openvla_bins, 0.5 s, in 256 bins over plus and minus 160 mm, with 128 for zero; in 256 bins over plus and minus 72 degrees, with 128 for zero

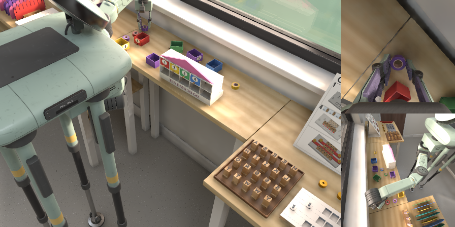R -137 -468 1755, -2 70 71, 100 5 -2, 34. Base. Camera 1862, 2 -70 -71

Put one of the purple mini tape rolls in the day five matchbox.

173 139 77 129 116 116 68 128 128 128
